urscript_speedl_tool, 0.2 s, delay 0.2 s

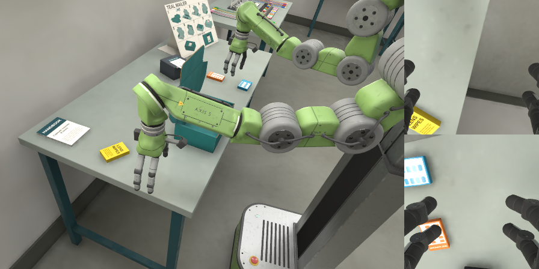R 228 564 1161, 0 100 0, -52 0 -85, 75, tips 19 -46 147, 18 45 146, -18 45 147, -18 -45 147. L -65 592 518, 0 100 0, -18 0 -98, 125, tips 18 70 146, 18 -71 147, -18 -70 147, -18 70 147. Base. Camera 1506, 9 65 76, 99 -13 0

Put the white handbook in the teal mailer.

speedl(in_tool([0.000, 0.000, 0.000, 0.00, 0.00, 0.00]), a=5) # right
rq_move(103) # right
set_thumb([0.000, 0.000, 0.000]) # right
set_index([0.000, 0.000, 0.000]) # right
set_middle([0.000, 0.000, 0.000]) # right
set_ring([0.000, 0.000, 0.000]) # right
speedl(in_tool([0.000, 0.000, 0.000, 0.00, 0.00, 0.00]), a=5) # left
rq_move(2) # left
set_thumb([0.000, 0.000, 0.000]) # left
set_index([0.000, 0.000, 0.000]) # left
set_middle([0.000, 0.000, 0.000]) # left
set_ring([0.000, 0.000, 0.000]) # left
set_base([0.249, -0.028, -0.12])
